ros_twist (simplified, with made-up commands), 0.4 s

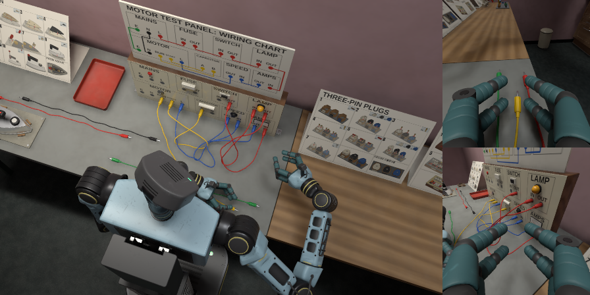R 400 -287 211, 55 78 -29, 82 -57 0, 22, tips 19 -19 131, 19 19 131, -19 20 131, -19 -19 131. L 238 -157 61, -9 -90 -42, -100 10 -1, 23, tips 19 19 131, 19 -20 131, -19 -20 131, -19 19 131. Base. Camera -224 -241 1682, 37 10 -92, 32 -95 2

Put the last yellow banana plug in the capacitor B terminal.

right_twist: {linear: {x: 0.000, y: 0.001, z: 0.000}, angular: {x: 0.00, y: 0.00, z: 0.00}}
right_gripper: {position: 0.022}
right_thumb: {thumb_x: 0.000, thumb_y: 0.000, thumb_z: 0.000}
right_index: {index_x: 0.000, index_y: 0.000, index_z: 0.000}
right_middle: {middle_x: 0.000, middle_y: 0.000, middle_z: 0.000}
right_ring: {ring_x: 0.000, ring_y: 0.000, ring_z: 0.000}
left_twist: {linear: {x: -0.002, y: -0.002, z: -0.004}, angular: {x: 0.00, y: 0.00, z: 0.00}}
left_gripper: {position: 0.023}
left_thumb: {thumb_x: 0.000, thumb_y: 0.000, thumb_z: 0.000}
left_index: {index_x: 0.000, index_y: 0.000, index_z: 0.000}
left_middle: {middle_x: 0.000, middle_y: 0.000, middle_z: 0.000}
left_ring: {ring_x: 0.000, ring_y: 0.000, ring_z: 0.000}
cmd_vel: {linear: {x: 0.000, y: 0.000}, angular: {z: 0.000}}
